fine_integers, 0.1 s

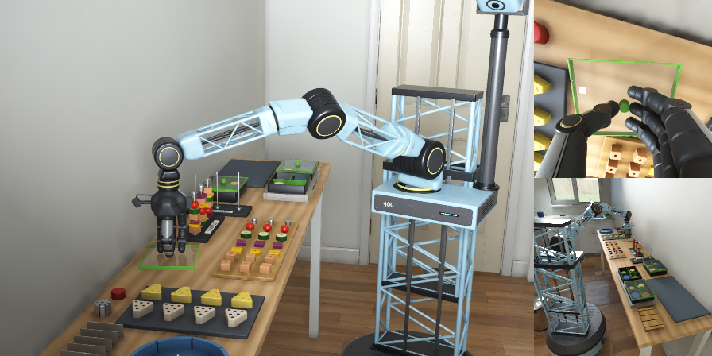R 830 -467 954, 1 0 -100, -86 -51 -1, 15, tips 0 -18 175, 30 16 177, 0 21 178, -30 16 177. Base. Camera 2299 716 1688, -83 -49 -27, -51 86 0
82993,-46692,95402,-27259,15544,-127,1543,0,-1805,17484,3034,1564,17687,0,2069,17825,-3034,1584,17680,0,0,0

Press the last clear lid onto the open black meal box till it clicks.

80432,-45086,98477,-27191,15663,-124,47,0,-1357,17309,3034,1622,17679,0,1550,17683,-3034,1644,17673,7,0,2
